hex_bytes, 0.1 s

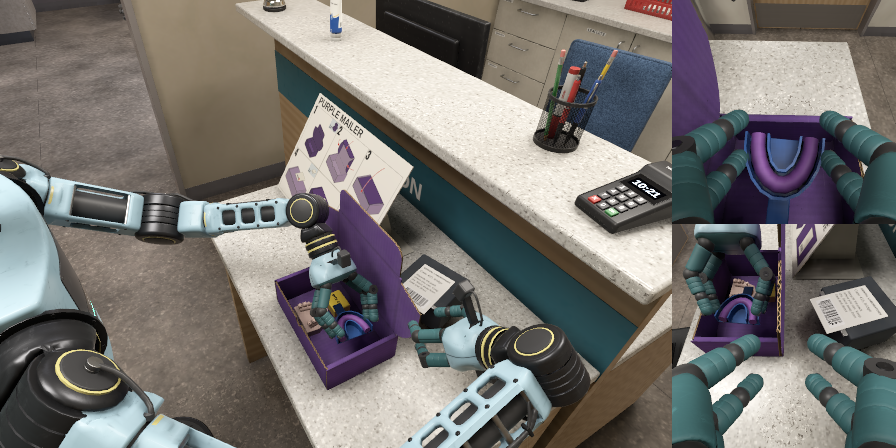R 153 571 405, -38 64 66, 87 0 50, 36, tips 19 -26 131, 19 26 131, -19 26 131, -19 -26 131. L 30 639 470, 37 64 -67, -87 0 -49, 54, tips 19 35 131, 19 -35 131, -19 -38 131, -19 38 131. Base. Camera 746, 0 65 76, 100 0 0

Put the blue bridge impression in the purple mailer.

800800800800800800ADC8008008008008008008008008008008008007CD7FF82680080080070380081F8008007E28008007E780680081A807800800800
